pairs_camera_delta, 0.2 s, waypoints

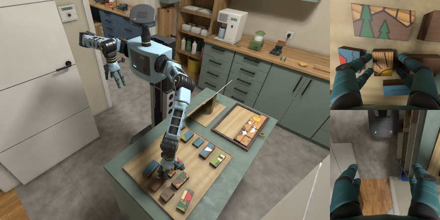R -310 -182 1132, -2 75 66, 73 46 -50, 112, tips 19 -66 131, 19 66 131, -19 66 131, -19 -66 131. L 18 328 979, -2 75 66, -64 50 -58, 54, tips 19 35 131, 19 -35 131, -19 -35 131, -19 35 131. Base. Camera 1787, 2 -75 -66

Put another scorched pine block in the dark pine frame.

R: position x=+0 y=+0 z=+0 rotation rx=-0.1 ry=+0.0 rz=+0.0 | L: position x=+4 y=-20 z=-13 rotation rx=-0.1 ry=+0.1 rz=+0.3 grip=+1 thumb thumb_x=+0 thumb_y=+0 thumb_z=+0 index index_x=+0 index_y=-1 index_z=+0 middle middle_x=+0 middle_y=+0 middle_z=+0 ring ring_x=+0 ring_y=+0 ring_z=+0 | base forward=+0 left=+0 turn_left=+0.0
